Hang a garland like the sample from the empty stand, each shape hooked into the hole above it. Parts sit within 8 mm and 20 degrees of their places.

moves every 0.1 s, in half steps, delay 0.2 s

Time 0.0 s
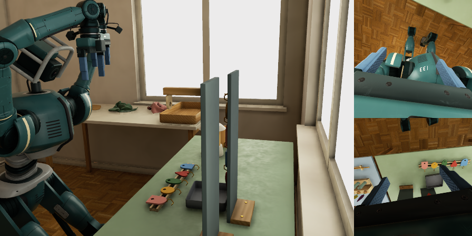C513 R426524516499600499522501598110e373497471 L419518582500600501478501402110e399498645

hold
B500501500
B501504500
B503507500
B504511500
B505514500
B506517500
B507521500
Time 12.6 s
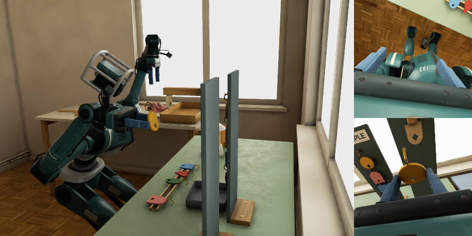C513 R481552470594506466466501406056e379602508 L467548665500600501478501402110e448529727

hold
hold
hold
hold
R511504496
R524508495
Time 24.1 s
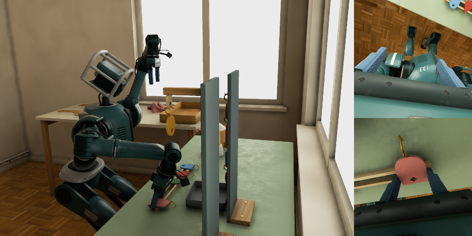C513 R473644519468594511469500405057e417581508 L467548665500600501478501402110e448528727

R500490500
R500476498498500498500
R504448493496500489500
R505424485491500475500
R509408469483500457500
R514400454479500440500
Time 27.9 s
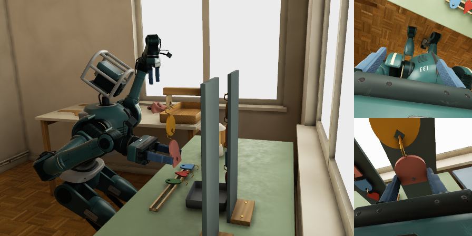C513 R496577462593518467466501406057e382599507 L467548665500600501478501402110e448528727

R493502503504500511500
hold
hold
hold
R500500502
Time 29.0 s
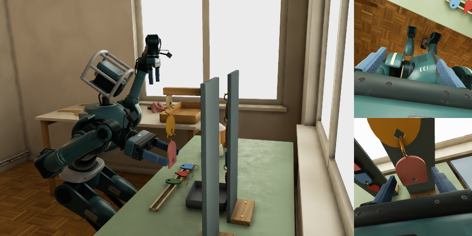C513 R493577463590530468466501406077e383597507 L467548665500600501478501402110e448528727

R493502505
R483502511
R473504529502500502500
R470510553501498506500
R481520578503500513500
R495528597508500518500
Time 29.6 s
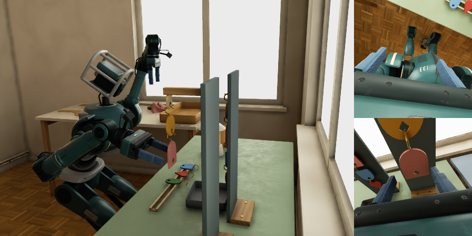C513 R489578467589531468466501406077e381600507 L467548665500600501478501402110e448528727

R509534608511500525500
R516536612511500531500
R520538613513498534500
R520538611515498536500
R522538612514498538500
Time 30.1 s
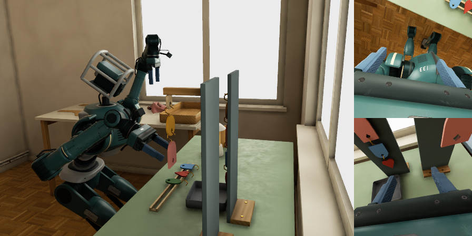C513 R489587495580552471466501406077e380599507 L467548665500600501478501402110e448528727

R522538612514498538500e566424498
R522540612514500538500
R521536609514500538500
R520540611516498540500
R521540609516498540500
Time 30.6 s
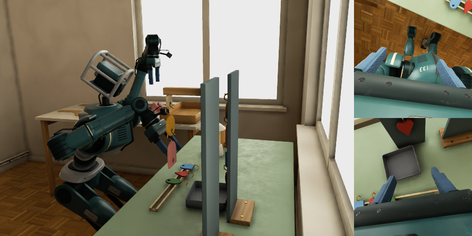C513 R494598525556580479465500406077e396581506 L467548665500600501478501402110e448529727

R521540609516500540500e598438540
R521540609516500538500e598448548
R521540609516498538500e598464555
R521540607516498538500
R521540607515500536500
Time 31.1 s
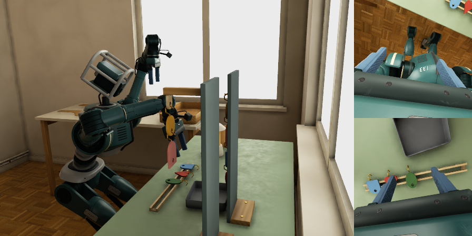C513 R500609556521597492465500406077e423563516 L467548665500600501478501402110e448528727

R519544607515500536500
R520546605513500534500
R520548603513500532500
R517554598512500529500
R515560589511500525500
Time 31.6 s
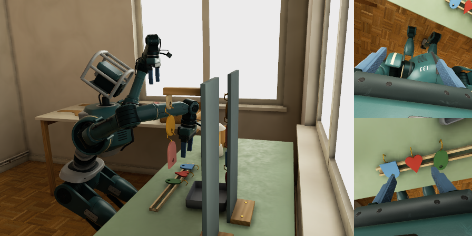C513 R505621585486599504466499406077e450562535 L467548665500600501478501402110e447529727

R509562572508500518500
R503562552506500511500e533532538
R499546531
R497528514
R498512502
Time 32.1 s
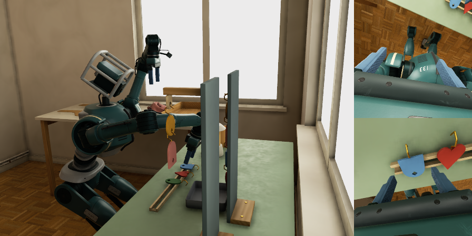C513 R507637605468594512466500406077e466573551 L467548665500600501478501402110e447528727

hold
R500500500
R500500500
R500500498
R497506493500498500500
R494512490
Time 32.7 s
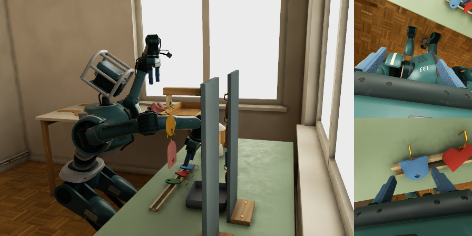C513 R507639606468594512466500406077e467575552 L467548665500600501478501402110e448528727

R493516492
R494518499500500502492
R495516503
R495514503
hold
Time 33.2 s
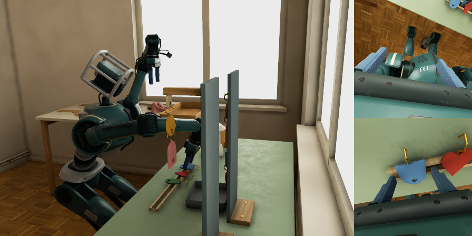C513 R505643605467594511466500406077e467576550 L467548665500600501478501402110e448528727

hold
hold
R500500500500498500473
hold
hold
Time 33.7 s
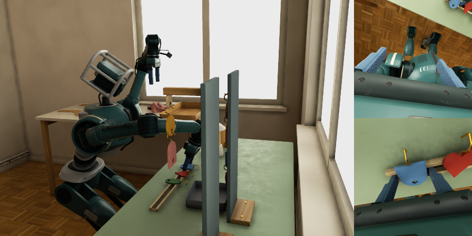C513 R505644605467594511466500406064e467577550 L467548665500600501478501402110e448528727

hold
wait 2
R500490500
R498476498500500498500
R497452487499502496500
R496434472498500491500
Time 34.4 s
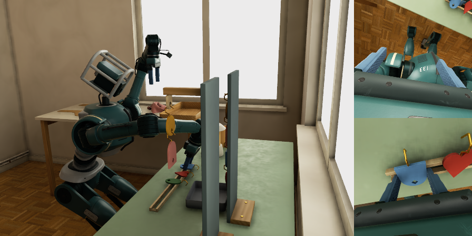C513 R505644605467594511467500406057e467576550 L467548665500600501478501402110e448528727

R493424449494500482500
R487426428489500475500
R485434411489500469500
R485444400485500464500
R485452394484500460500e403472429
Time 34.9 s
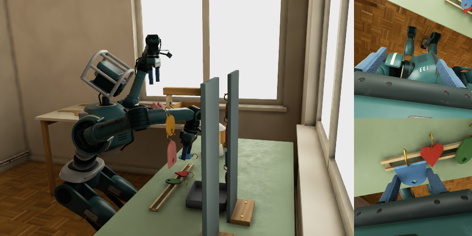C513 R503626594481598507467500406057e457566541 L467548665500600501478501402110e448528727

R483458392482500459500e397486430
R484462388483500457500e392506431
R484466386483500455500e390524434
R484466386482500453500e387542438
R484468386480502452500e389558447
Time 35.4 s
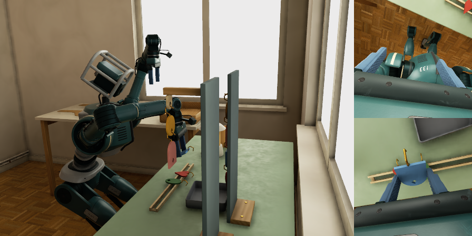C513 R499613565519598493467500406057e430561521 L467548665500600501478501402110e448529727

R483470384480502452500e389574457
R483470384482502453500
R483470384482500451500
R483472384482500453500
R481472383482502453500
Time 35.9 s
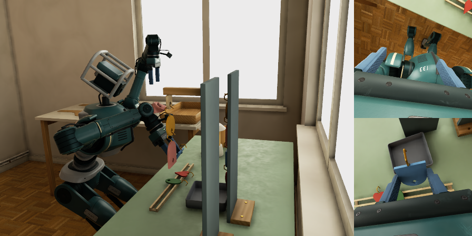C513 R495604533560577478466500406057e399579507 L467548665500600501478501402110e448528727

R481472383482502453500
R479474385483502455500e428592529
R480476385485500458500e450578530
R482476385484500460500e459562528
R482478387484502462500e473536521
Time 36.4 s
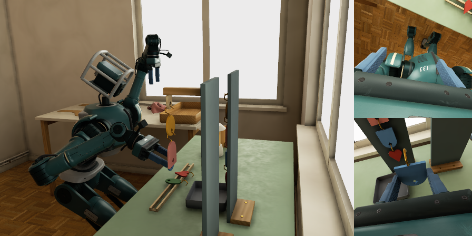C513 R490597501587539469466500406057e375607510 L467548665500600501478501402110e448528727

R487480391487500466500e488514510
R494484400490500473500e498496500
R498486424494502482500e506484493
R503492451496502491500e510486492
R501496476
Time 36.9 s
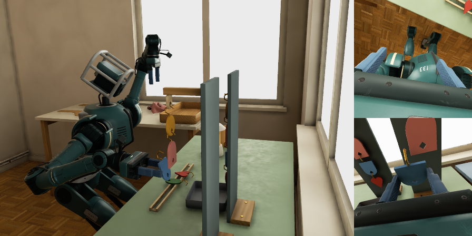C513 R487591471594504466466500406057e369615514 L467548665500600501478501402110e448529727

hold
hold
hold
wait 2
R502500502
hold
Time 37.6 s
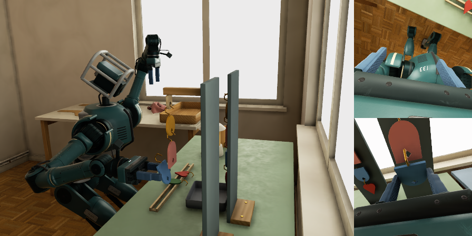C513 R487590464594500466466499406057e370613513 L467548665500600501478501402110e447529727

hold
hold
R511504496
R520508494
R524512493500498500500
R525510491
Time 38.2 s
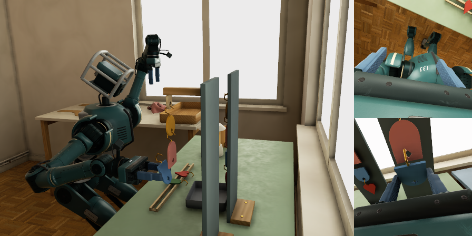C513 R489590464594500466466499406057e371612512 L467548665500600501478501402110e448529727

R523508491
R520508492
R516508493502502502500
R513508497505500507500
R502506498506500518500
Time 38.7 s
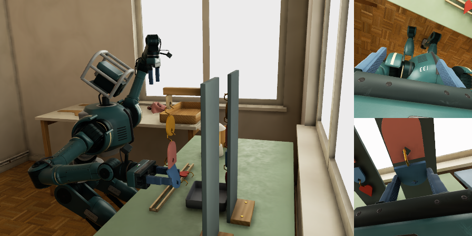C513 R495593462594500467467499406057e375607510 L467548665500600501478501402110e448529727

R494506501508500526500
R489506504512500529500
R489506506512500529500
R489504506509500525500
R491504502506500518500
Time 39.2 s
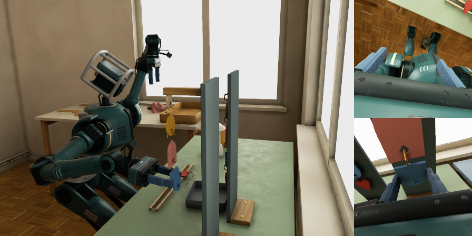C513 R495595462592519467466500406057e377604509 L467548665500600501478501402110e448529727

R496502501504500511500
hold
R500500500
hold
hold
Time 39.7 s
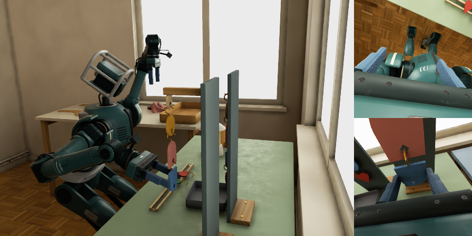C513 R493595463589534468466499406057e379601508 L467548665500600501478501402110e448529727

hold
hold
R500500498
hold
R500500500
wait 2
R498502500
R498502500500500500520
hold
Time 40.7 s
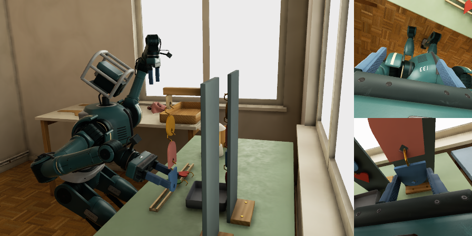C513 R493595463589534468466499406057e379601508 L467548665500600501478501402110e448529727

hold
hold
hold
hold
hold
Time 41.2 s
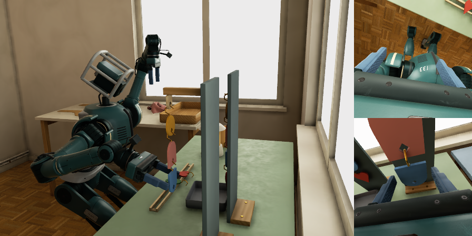C513 R493596462589534468466499406077e379601508 L467548665500600501478501402110e448529727

hold
R491500504
R481502510
R473504529502500502500e479528510
R470508551505500507500e479536512
R481512578507500516500
R495518597509500525500
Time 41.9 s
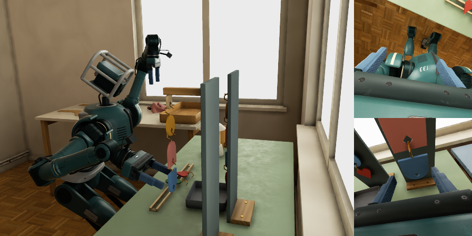C513 R488596467588535468466500406077e376605509 L467548665500600501478501402110e448529727

R509524608511500531500
R518526613515500536500
R522528613516500540500
R522528612517498543500
R524528614519498545500
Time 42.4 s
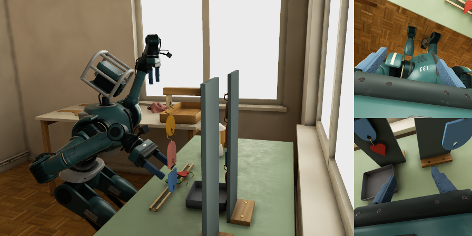C513 R489602495575560473466500406077e377602508 L467548665500600501478501402110e447529727

R524530612519500545500e593416496
R522530612516500547500e597410507
R522528612516500547500e602414519
R523530610519500545500e608428530
R523532610519498545500
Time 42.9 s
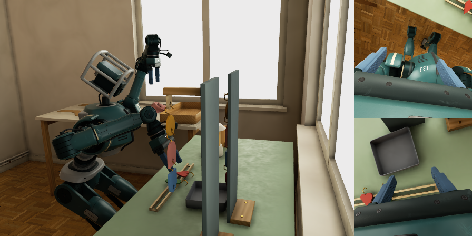C513 R494610526542590484466500406077e400580506 L467548665500600501478501402110e447528727

R521530609519498545500
R523532610517500545500
R523536608517500543500
R521538607516500538500
R519546600515500536500e592510566
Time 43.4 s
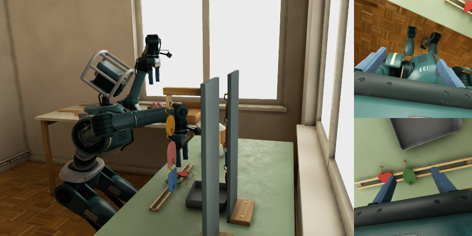C513 R500619556499600500466499406077e431566518 L467548665500600501478501402110e448528727

R516554594513500532500
R510558574509500523500
R503558552507500514500
R498544528505500507500
R497528512
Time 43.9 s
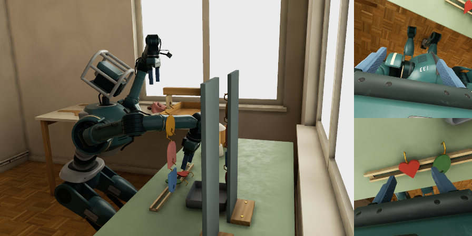C513 R504633581470595511466500406077e455571535 L467548665500600501478501402110e448528727

R497512503
hold
R500500498
hold
hold
R498506498500498500500
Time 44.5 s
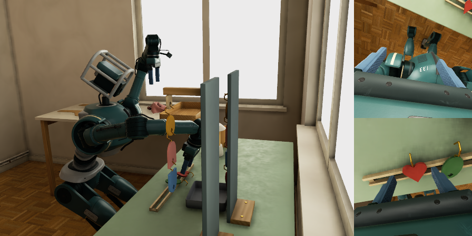C513 R503639583468594512466500406077e458574537 L467548665500600501478501402110e448528727

R495514495
R495518497
R494516501498500500492
R496514501
R496512501
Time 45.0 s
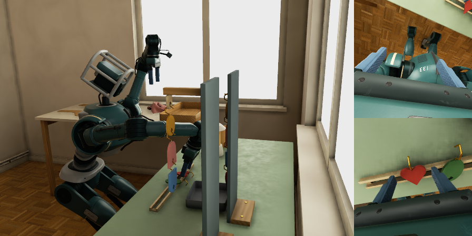C513 R502641582468594512466500406077e457575536 L467548665500600501478501402110e448528727

hold
hold
R500500500
R500500500500500500476
hold
hold
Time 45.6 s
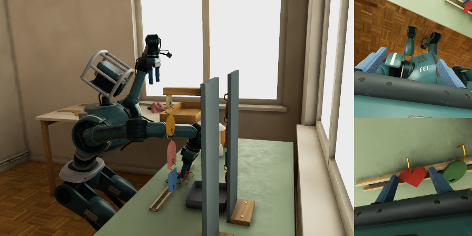C513 R501643583468594511466500406069e457576536 L467548665500600501478501402110e448528727

hold
hold
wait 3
R500490500
R498478498
R499454487499500496500
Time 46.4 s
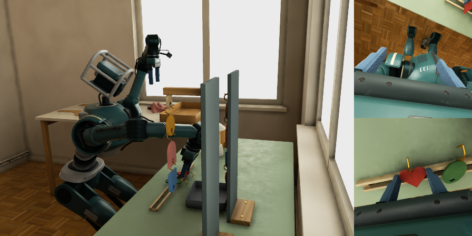C513 R501643583468594511466500406056e457576536 L467548665500600501478501402110e448528727

R496434472496500489500
R491426447491500477500
R486430425487500466500e420454447
R484440406485500458500
R482454396482500453500
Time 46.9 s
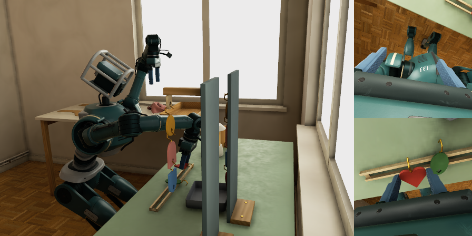C513 R500630576477597508466500406056e450569531 L467548665500600501478501402110e448528727

R482464389480500451500
R480470387479500446500
R480476385478500444500
R483478384478500444500
R483480384478502444500
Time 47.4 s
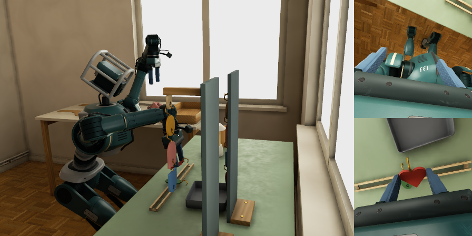C513 R496618547524597492467500406056e419569512 L467548665500600501478501402110e448528727

R481480381478502442500
R479482381478500442500
R477484380478500444500e383616527
R477484380478502444500e403610540
R477484382480502444500e420592546
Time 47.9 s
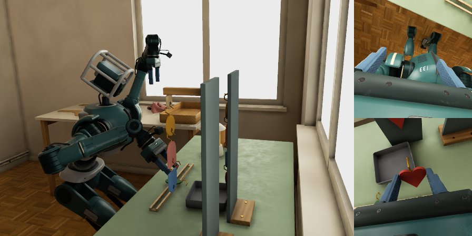C513 R491612516570567475467500406056e384596507 L467548665500600501478501402110e448528727

R477488382481500449500e439568544
R480490385482500451500
R485492390485500458500
R491494402487500466500
R497494423491502477500
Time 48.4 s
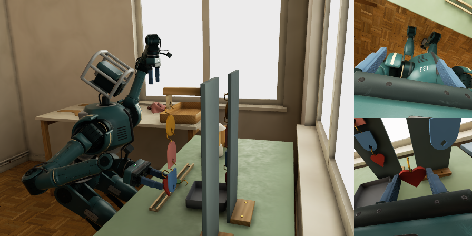C513 R486608483593519467467500406056e364617517 L467548665500600501478501402110e448528727

R501494449495502487500
R501494476497500493500
hold
hold
hold
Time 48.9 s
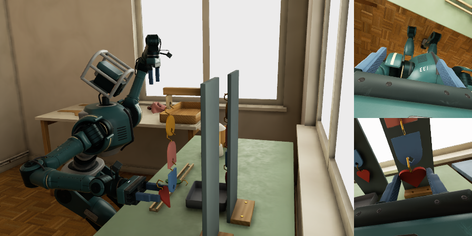C513 R486607465594498466466499406056e365608514 L467548665500600501478501402110e448528727

hold
hold
R509506496
R520512494
R526514493
R526512492
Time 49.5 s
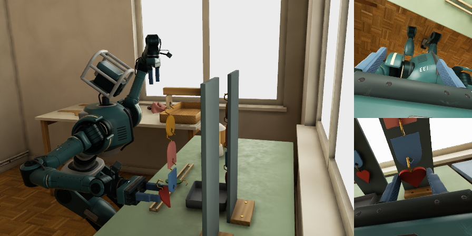C513 R486607465594498466466500406056e365608514 L467548665500600501478501402110e448528727

R525510491
R522508493
R518508494502500502500
R511506494505500507500
R503504497506502518500
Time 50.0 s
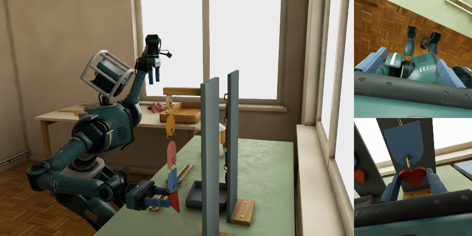C513 R493610463594498466466499406056e372611512 L467548665500600501478501402110e448528727

R496504499508502526500
R493504503512500529500e501470494
R495506505512500529500
R495504505509500525500
R493500503506500518500
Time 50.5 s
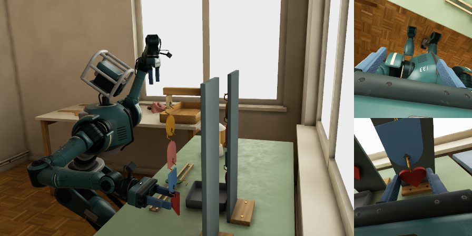C513 R494612462593517466466500406056e373605510 L467548665500600501478501402110e448528727

R496502501504500511500
hold
R500500498
hold
hold
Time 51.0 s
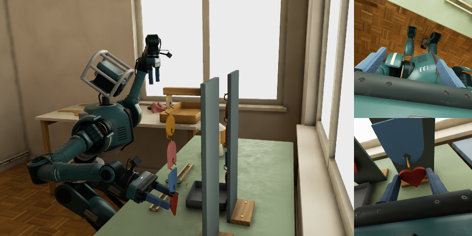C513 R493612463589532467466499406056e374603509 L467548665500600501478501402110e448528727

hold
R500500500500500500521
hold
hold
hold
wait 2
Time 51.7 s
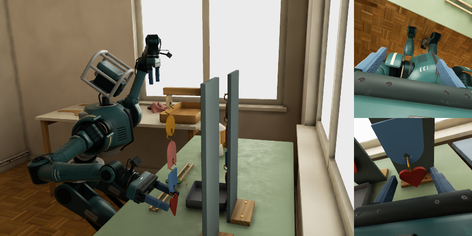C513 R493612463589532467466499406077e374603509 L467548665500600501478501402110e448528727

R493500503
R482498506
R469494511
R455490517500500500523
R444482520
R438476523e459538528
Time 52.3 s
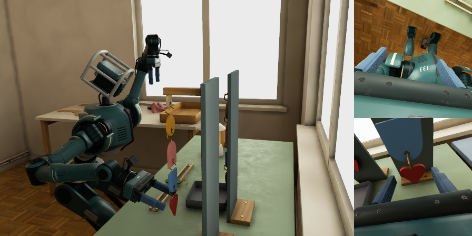C513 R489612464589532467466499406077e371606511 L467548665500600501478501402110e448528727

R438474523
R442474522
R455480517
R473486510
R489494506
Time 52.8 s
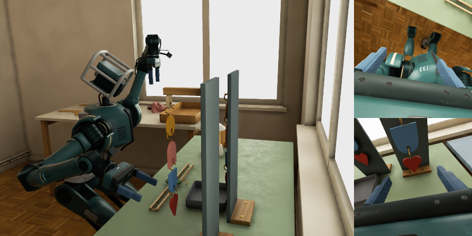C513 R472605470589532467466499406100e359614518 L467548665500600501478501402110e448529727

hold
hold
hold
hold
hold
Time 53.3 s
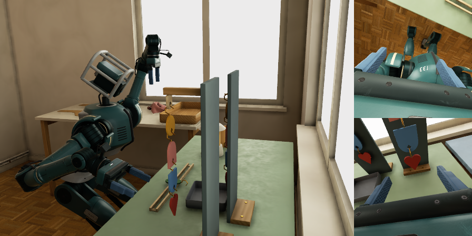C513 R469604471589532467466499406100e357615520 L467548665500600501478501402110e448529727

hold
hold
hold
hold
hold
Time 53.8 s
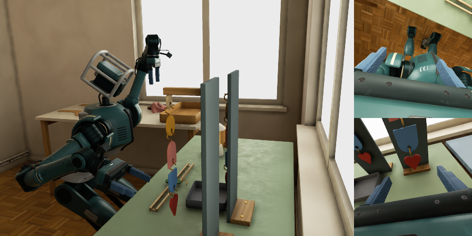C513 R469604471589532467466499406100e357615520 L467548665500600501478501402110e448529727

done
